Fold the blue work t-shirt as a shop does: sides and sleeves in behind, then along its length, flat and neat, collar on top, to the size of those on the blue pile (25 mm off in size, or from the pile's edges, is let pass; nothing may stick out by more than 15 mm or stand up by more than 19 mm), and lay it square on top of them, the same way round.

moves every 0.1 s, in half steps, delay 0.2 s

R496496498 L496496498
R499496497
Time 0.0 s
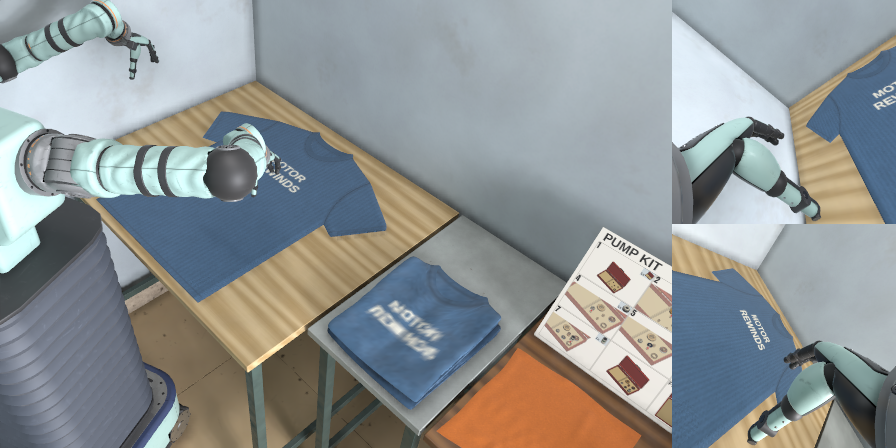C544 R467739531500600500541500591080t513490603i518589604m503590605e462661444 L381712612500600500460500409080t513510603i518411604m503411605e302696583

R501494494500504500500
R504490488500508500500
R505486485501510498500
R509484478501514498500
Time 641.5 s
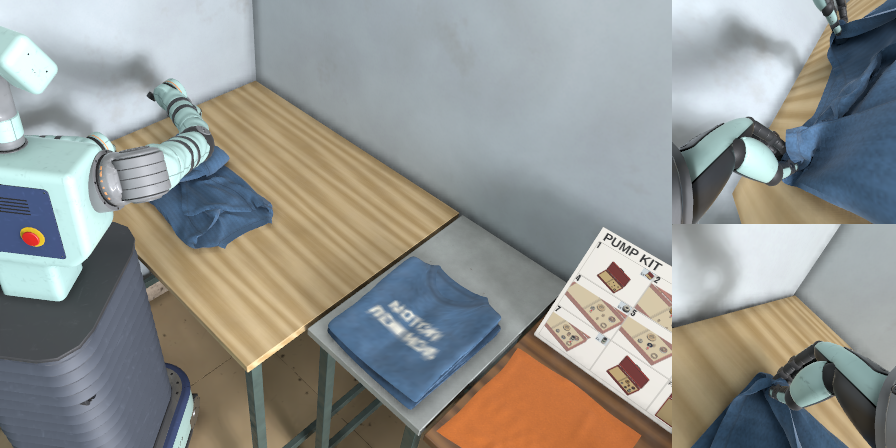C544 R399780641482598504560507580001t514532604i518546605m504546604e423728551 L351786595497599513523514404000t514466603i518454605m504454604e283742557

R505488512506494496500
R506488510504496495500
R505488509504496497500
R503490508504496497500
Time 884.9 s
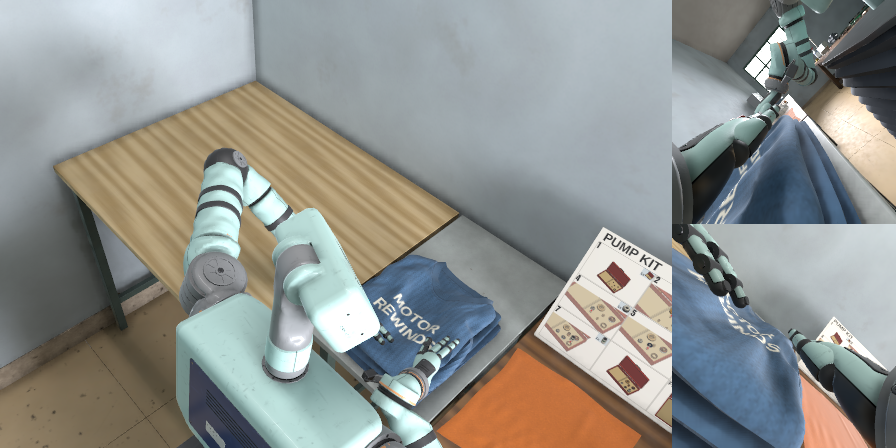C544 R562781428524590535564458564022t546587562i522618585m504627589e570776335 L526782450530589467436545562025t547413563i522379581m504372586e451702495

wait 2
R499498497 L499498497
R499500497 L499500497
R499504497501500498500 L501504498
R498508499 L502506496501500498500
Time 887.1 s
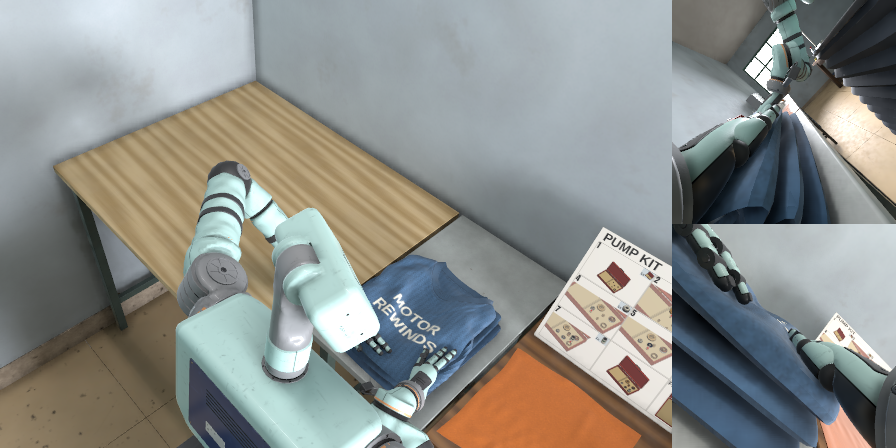C544 R563791428527589537564455563023t546587562i522618584m504628588e572775332 L526791449532589468436546562025t547413563i522379581m504372586e452710495

Ri500501497 Lt500499500
R501498498i500501497m499503495
Ri500501496m499502496
Rt501500501i500502495m499502495
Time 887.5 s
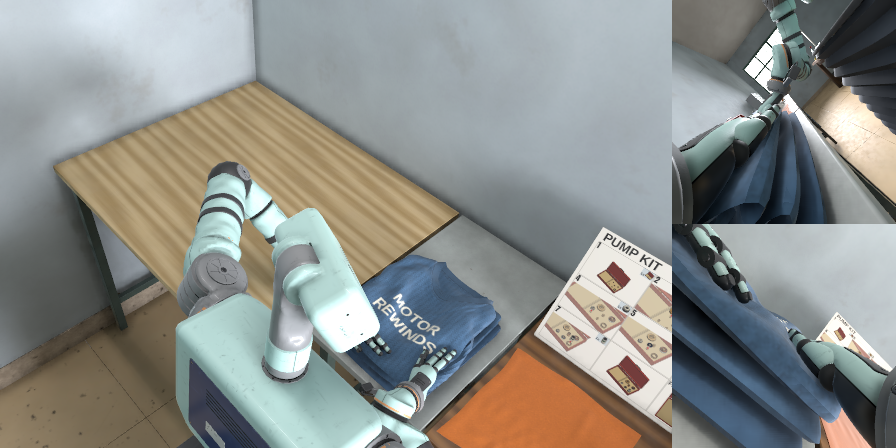C544 R562792428527589537564455563024t546587562i523619584m504629586e572775332 L526792449532589468436545562025t547413563i522379581m504372586e452711495

Ri500503493m500502495
R499502497i500502497m500502495 L501502498
R499504497i500501500m500502494 L501504498
R501506498i500501500m500503493 L498504499
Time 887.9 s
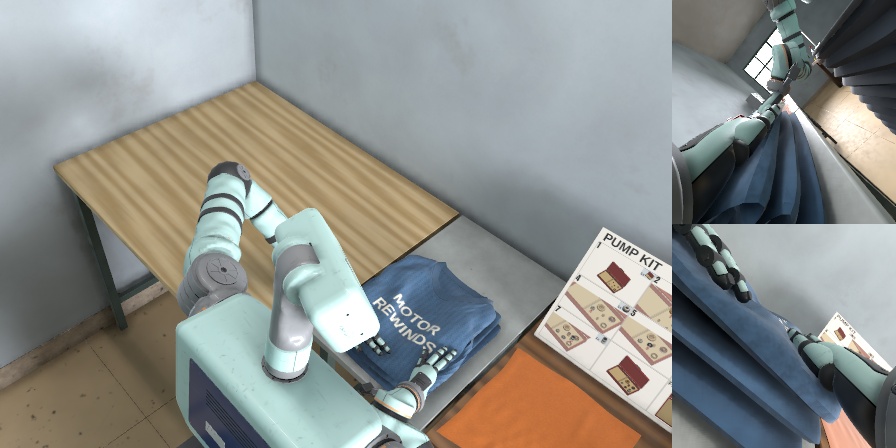C544 R562792428527589537564455563026t547587563i523622578m504629585e572775332 L526792449532589468436545562024t547413562i522379581m504372586e452711495

R500506500i500500502m500503493 L498506499
R498504499t499500500i500498503m500500497 L499506497
R499504497i500497505m500499502 L499506497
R499506497i500496504m500497505 L501506498
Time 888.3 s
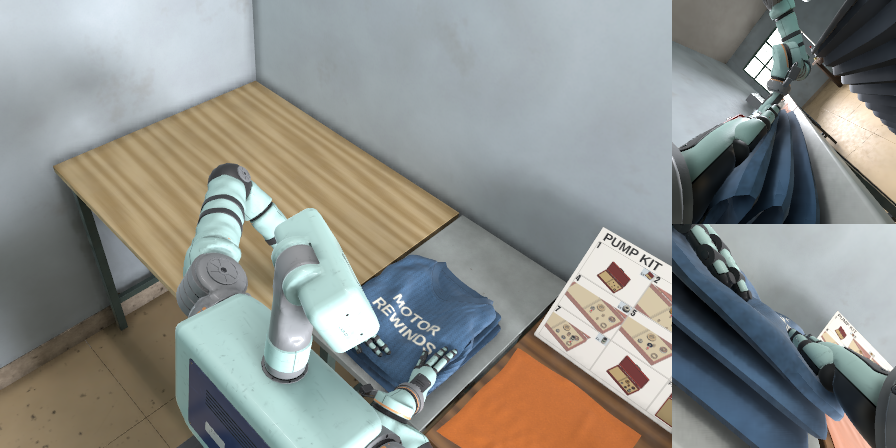C544 R562793428527589537564455562028t547587563i523623578m504633578e571776332 L526793449532589468436545562025t547413562i522379580m504371585e452712495

R500506500i500497503m500498506 L501506498i501502502
R500508500i499497503 L500506500
R498508499501500498500m500497504 L500506500
R499508497m500497504 L501508498i501502503
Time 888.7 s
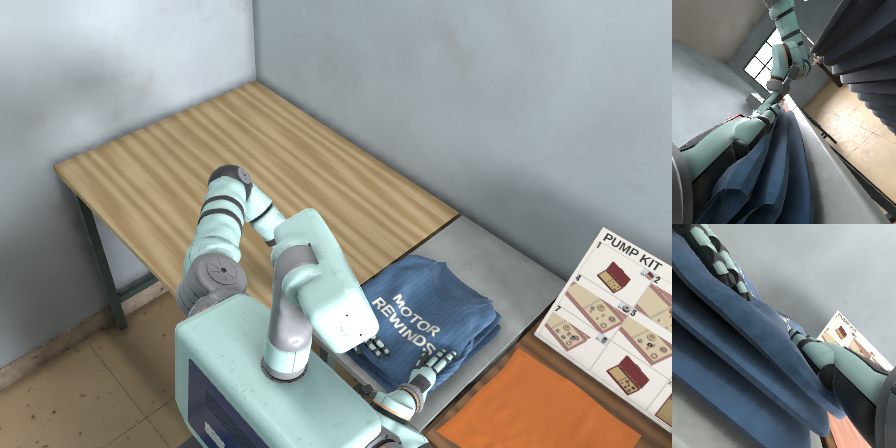C544 R562794428527589537564455562026t546587562i523621581m504631583e571776332 L526794449533589468436545562025t547413562i522378580m504371585e452713495

R500510500t501500501m500497504 Li501503503
Rm500497504 L500508500i501503504m499500501
Ri500497503 Li501504504
Rm500496504 L502508501t499500500
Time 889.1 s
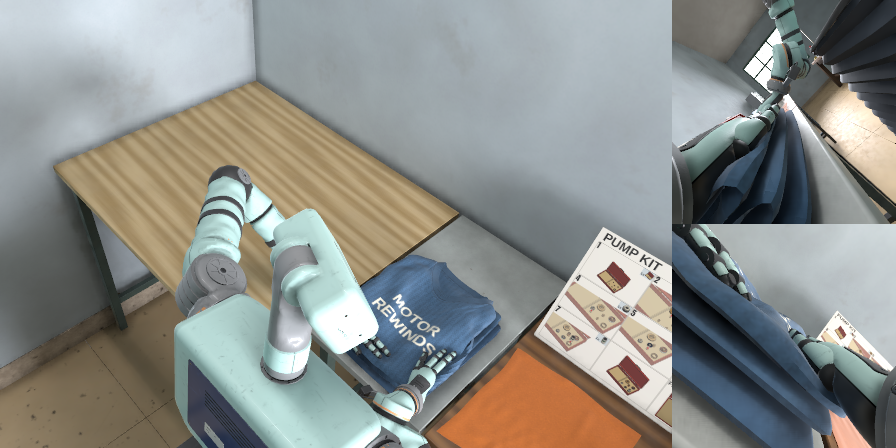C544 R562794428527589538564454562025t547588562i522621581m504630584e571776332 L526794449532589468436545562025t547413562i522378580m504371585e452713495

Rm500496504 Li501504505
Rm500496504 L500510500m499500500
Ri500498503
R501510498 Li501504505
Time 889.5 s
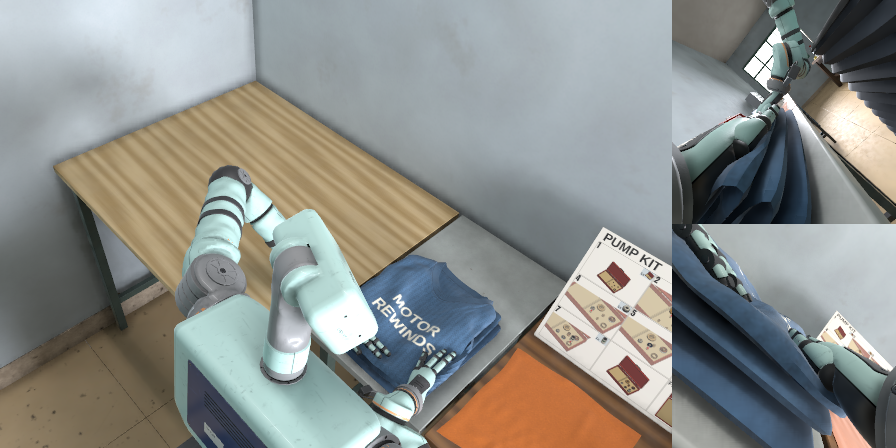C544 R562794428527588538564454562025t547587562i522620581m503629585e571776332 L526795449532589468436545562026t546413562i522378580m504370585e453713495

Rt500499501m500496505 L501508498
Ri500497504 Li501503502m500501500
Li501502501
Lm500502501
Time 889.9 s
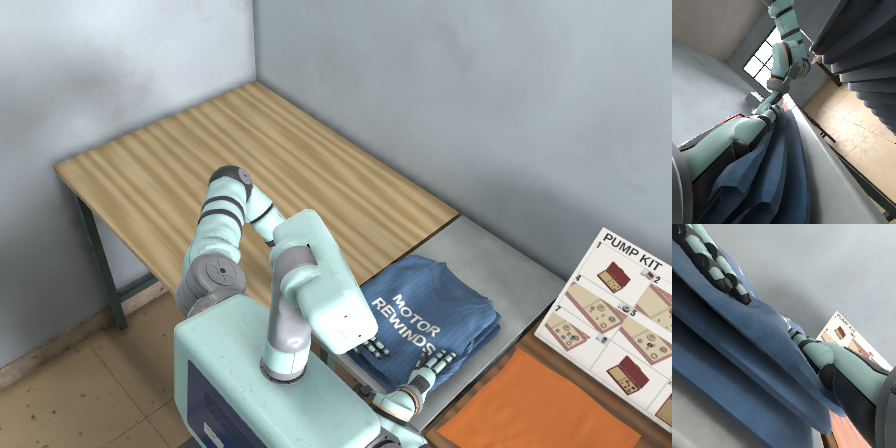C544 R562794428527588538564454562025t546587562i522621581m504630585e571776332 L526794449532589468436545562025t546413562i522380582m503370585e453713495

Ri500497503 Li501502501
Rt501499501i500498502 L500510500t500500501i501501500m500502502
Ri500498502m500495505 Li502501499
R500510500i500497502 Li502501499
Ri500497502 Li502500498m500501502
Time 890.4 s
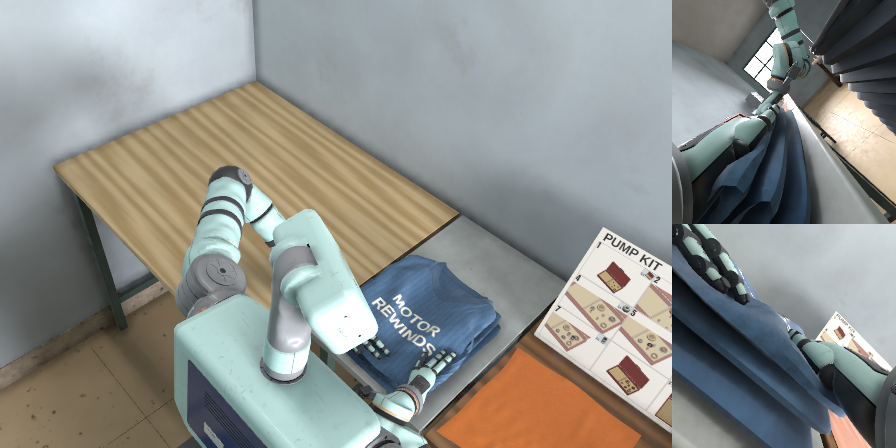C544 R562794428528588538564453562024t546587563i523620583m504629586e571776331 L526794449532589468436545562024t547413563i522380583m503371585e453713495

Rt500499500i500498501 Lt499500500i502499497
Ri500498501m500496504 Li502499496
Rt499500500i500498500 Lt499500500i502498495
Rt497501500 Li502498494
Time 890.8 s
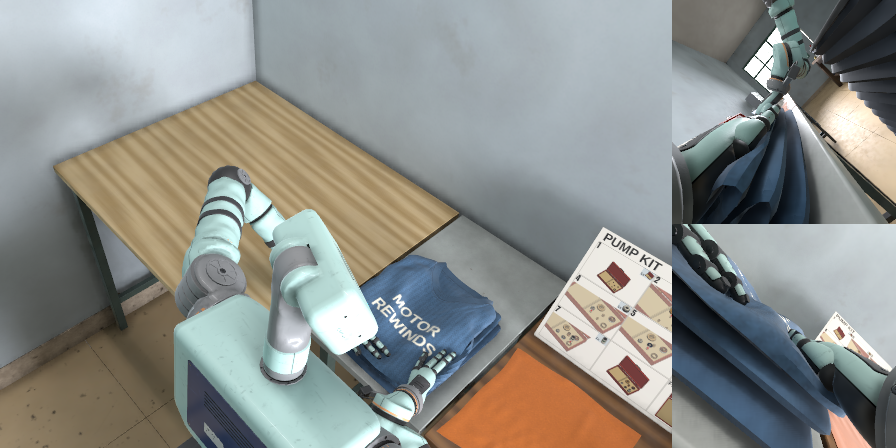C544 R562794428528588538563453561024t546587563i523619583m504628586e571776332 L526794449532589469436545562025t547413563i522379582m503371586e452713495

Rt496502500i500499498m499497504 Li501499496m501501502
Rt495501500i500500498 Li500498498
Li499502504
Ri500501499 Li498502505m500501501
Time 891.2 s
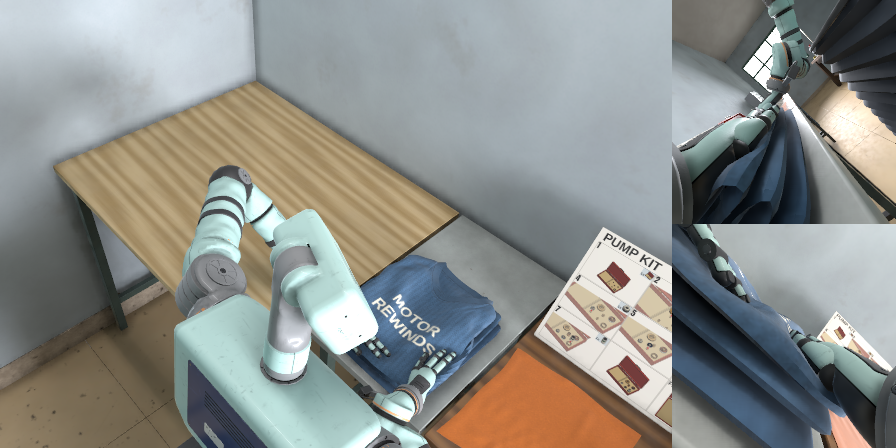C544 R562794428528588538564454562024t543588562i523620580m504629585e571776332 L526795449532590469436545562026t546413563i524378576m504371585e453713495

Rt499500501m500496504 Lt499500500m500501500
Li499502503m500500499
Ri500500501 Lt498499500i499502503m500500499
Ri500499502m500495504 Lt498499500m500500499
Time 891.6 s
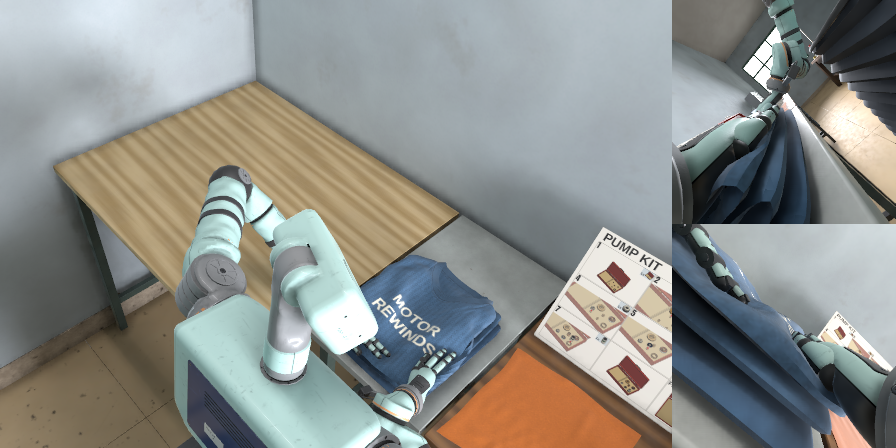C544 R562794428527588538564454562024t541588562i522621578m503629585e571776332 L526795449532589469436545562025t545413563i523379580m504371586e453713495

Ri500499503 Lt498499500m500500499
Ri500497504 Li500501502m500500498e515500501
Ri500497505 L503508499t498500499m501500498e533486501
Rm501495506 Lm501500498e538482499
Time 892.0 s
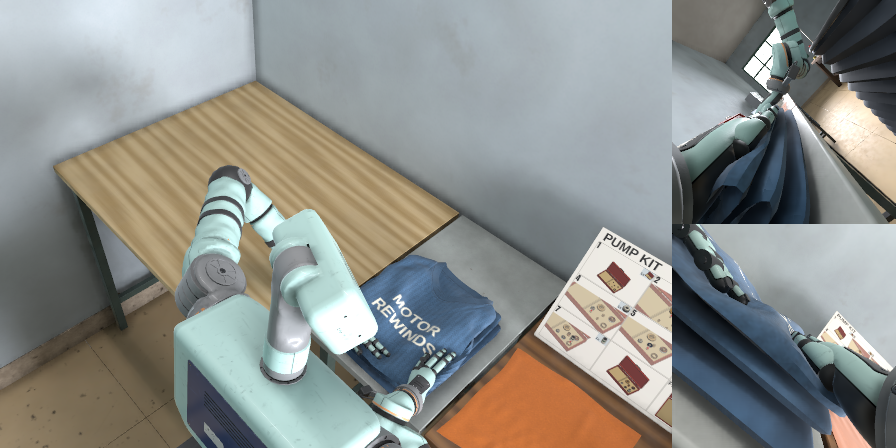C544 R562794428527588538564454562024t541589562i522621580m503629585e571776332 L526795449532589469436545562024t544412562i522379581m503371586e453713495

Li500501500m501499497e537486498
R501508498i500498502 L500506500t498499500i500500499m500499495
R501506498i500497502 L501502498m500498494
R500502500i500498502 L501496498i500500499m500497493
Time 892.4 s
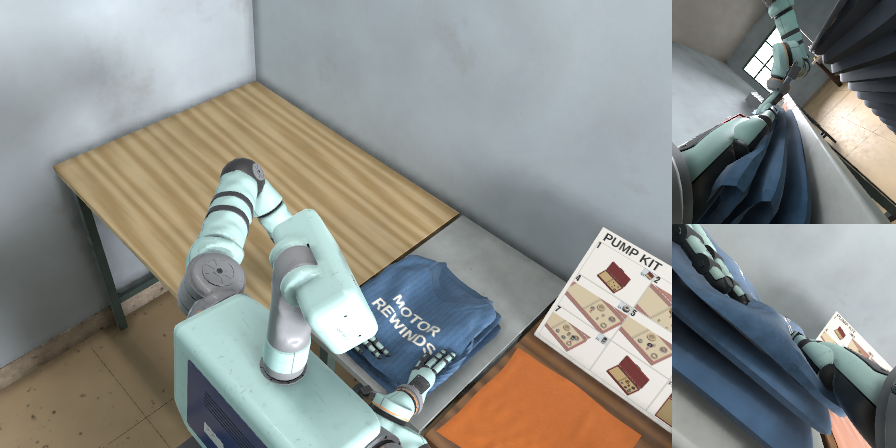C544 R562794428528588538563454562023t541589562i522620582m504629585e571775332 L526794449532589468436545562024t542412562i523380582m504371586e459708495

R500498500m500496505 L500488500m500500499
R501494498 L501478498i500499498m500501503
R499488497i500499501m500497503 L499468497t500501501i500498497
R499482497 L499462497t502501501i500498497m500502504
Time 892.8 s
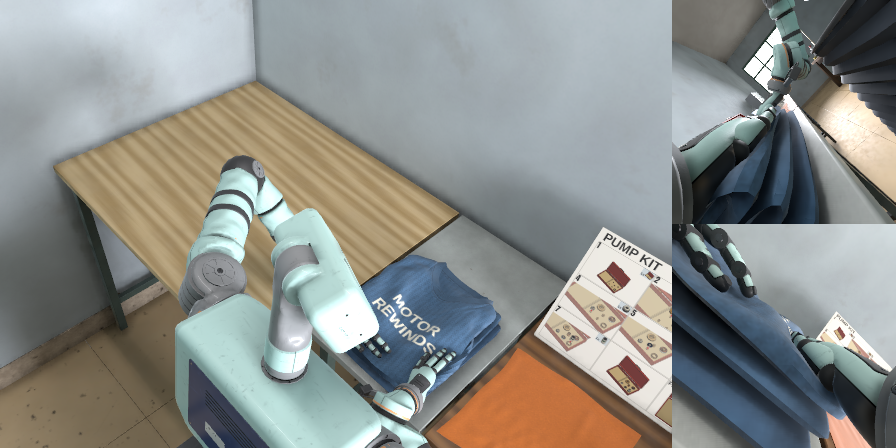C544 R562793428528588538564454562022t541588562i522620583m504627587e571776332 L526793450532589469436545562023t541411562i522381584m504369581e459706495

R498476499i500500499m500499501 L499462497t504501501
R498474499t502500500i500501498m500501499 L499464497
R499472497t504500500i500502498m500503497 L499464497501498503500t504501500
R501470498m500503496e505498509 L500468500502490505500
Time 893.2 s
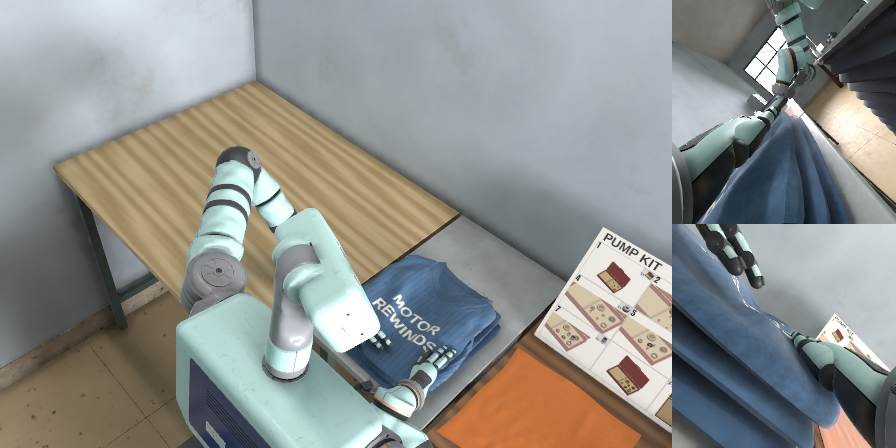C544 R562789428527589537564454562021t541588563i522619583m504625590e571776332 L526785450533589468436545562023t543412563i522381584m504371585e457700495

R500470500t504499500e505498512 L502470501501484507500
R500470500498500504500e498500513 L503472504502482510500
R501468498497500505500e496502513 L505472509501482512500
R503468499495500506500e494502517 L505474513501480512500
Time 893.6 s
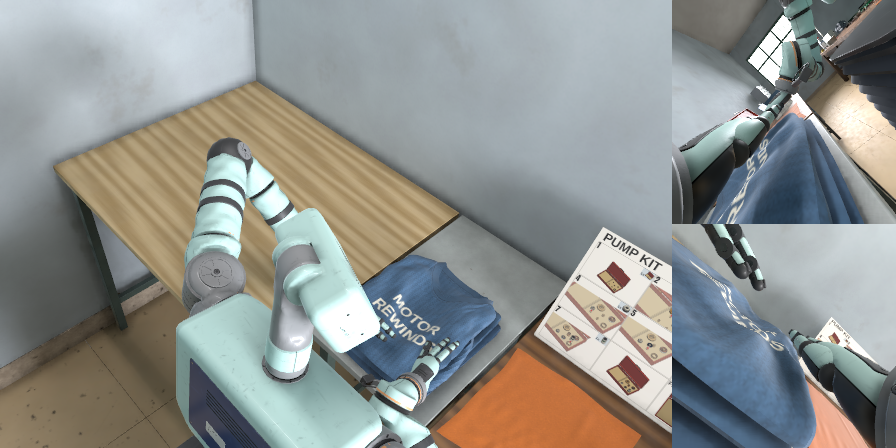C544 R563782428526589537564456563024t546588563i523621581m504628586e570776334 L527777450530591473427540556023t546413563i522381584m504372586e452693494

R507470504493500510500 L507474517502478510500
R508468506492500512500 L509474522503478513500
R511468505490500511500 L509476527503476513500
R516470508489498513500 L512478530503476513500
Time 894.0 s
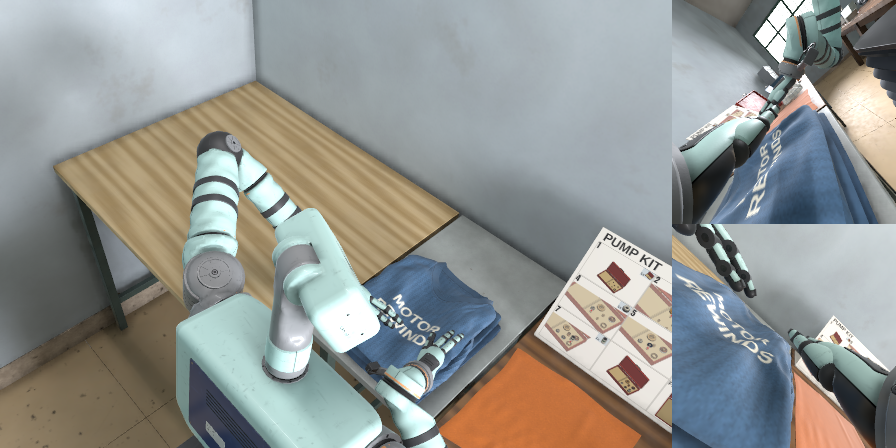C544 R563777429521592533566462564024t546587563i523621581m504628585e569777337 L528773454527594478417534545023t546413563i522381584m504372586e449690493

R517470511491498513500 L513478533503476513500
R519470512492500512500 L515476534505474513500
R522470513489500513500e496492545 L514476536504472515500
R524470514489500513500e508482546 L514476536502472514500
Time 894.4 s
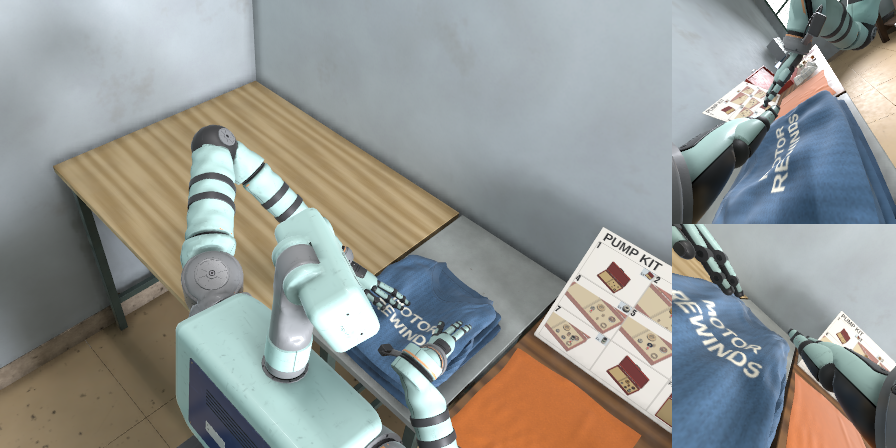C544 R567770431511596526569474568024t546587563i523621581m504628585e566777345 L530768462520597484407524528023t546413563i522381584m504372586e447685492

R524470514489500513500e518476545 L514476536502474514500e506484496
R526470515489500513500e525472544 L513474533502474514500e510480494
R526468515491500513500e527470540 L512470530499474515500e512476493
R524468514491500513500e528466538 L510470529493474514500
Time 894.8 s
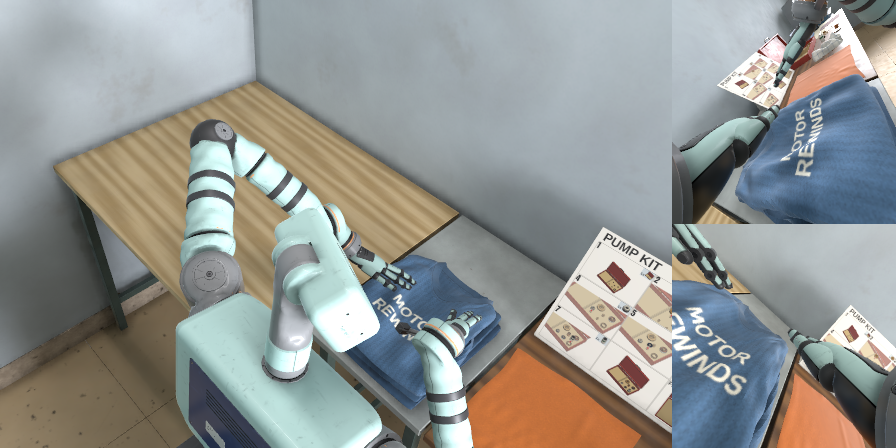C544 R573764435499599516571489570024t546587563i522621581m504628585e568772357 L534763472510599489401511506023t546413563i522381584m504372586e447680490

R522468513489500513500e532462536 L509470531489474513500
R521468512491502513500e534460530 L509470531489474513500e505492498
R521468512491502513500e539458526 L510470529489474513500e501504503
R519470512491502513500e543452521 L508470529488474512500
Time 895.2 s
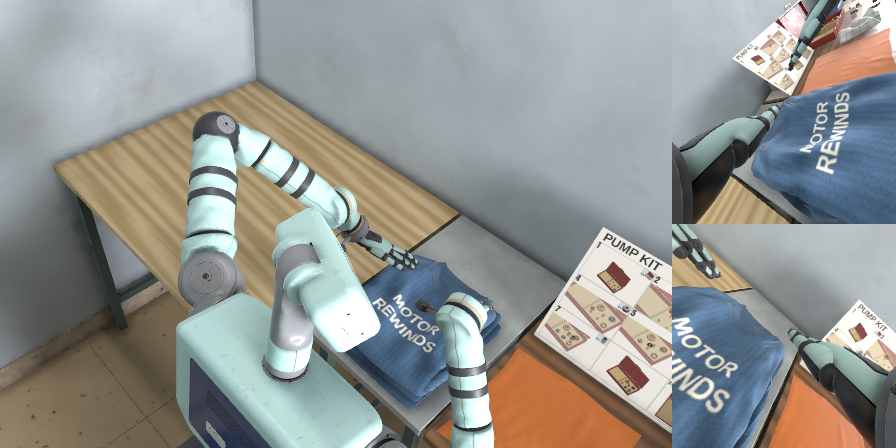C544 R577757439489599508571502570024t546587563i522621581m504628585e574764365 L536757479503598483401500485023t546413563i522381584m504372586e449675489

R519470512493502514500e547448514 L508470529488476512500
R520468510493502514500e547444510 L508470529489476513500
R521470508493504514500e546444507 L507470526489476513500
R518472509493504514500e539446506 L506472525489478513500
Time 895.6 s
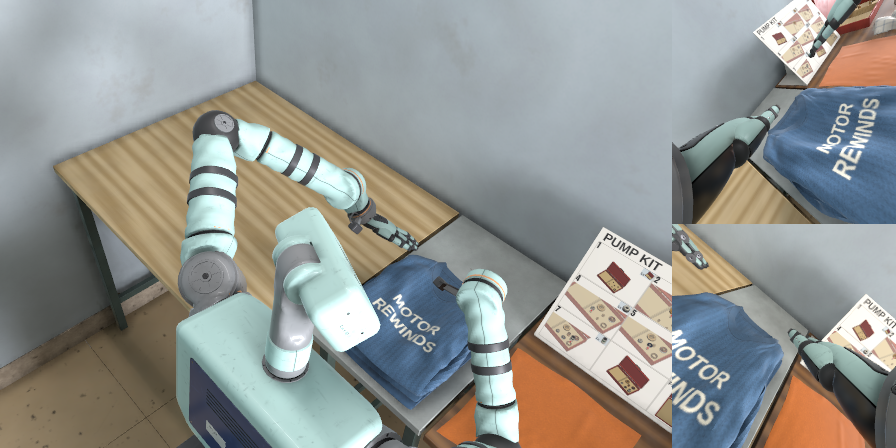C544 R582751442478598502571515568024t546587563i522621581m504628585e585753369 L537751486497596473407488467023t546413563i522381584m504372586e450674488

R517472511494502513500e533446505 L507474526488478510500
R517474511494502513500e530448503 L506474525491478509500
R516476508494502513500e522452504 L504476524490480511500
R516476508495502511500 L505476522490482511500
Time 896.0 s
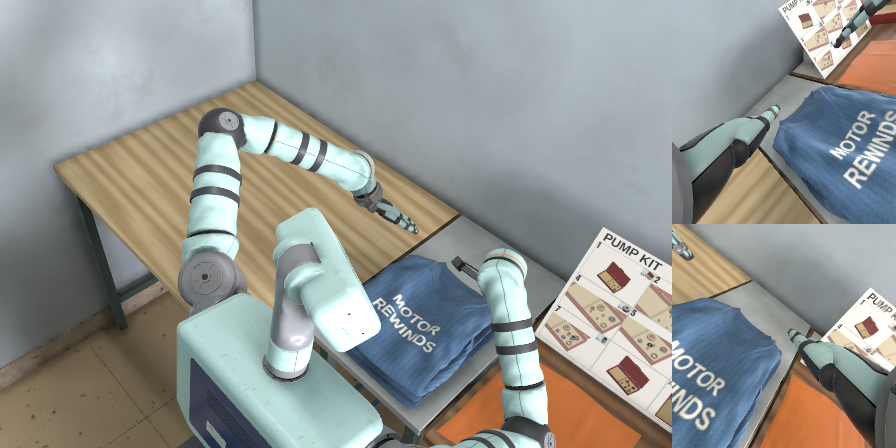C544 R586746445468595496571527565024t546587563i522621581m504628585e593740370 L539745492495593464415477452023t546413563i522381584m504372586e452672487

R514476507495502511500 L505476521491482509500
R513480506496502509500 L504480520494482508500e515504501
R513480506496502509500 L503480517494484508500e513510504
R511480505496502509500 L503482517494486508500
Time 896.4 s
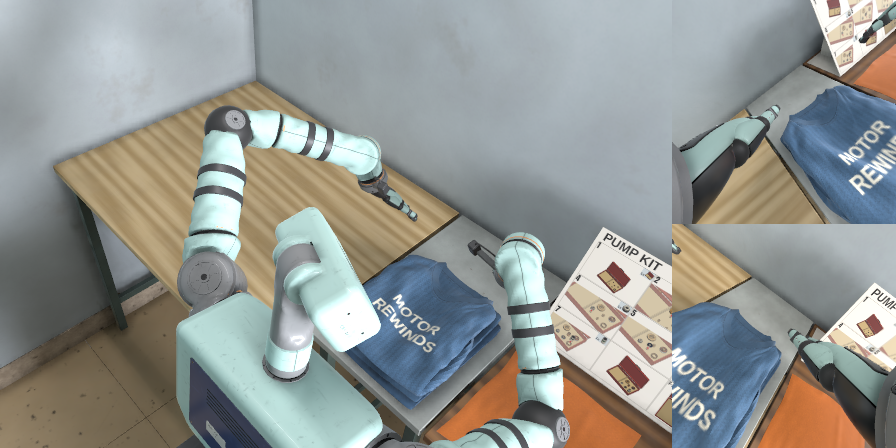C544 R589741447460591492569535563024t546587563i522621581m504628585e595732372 L540741497494590456425467443023t546413563i522381584m504372586e456671487

R511482505496502507500 L501482516495486506500
R509486504497502505500 L501484512495488506500
R507484504497502505500 L502484510496488505500e516508503
R508488502497502505500 L503486508496490505500e512510504
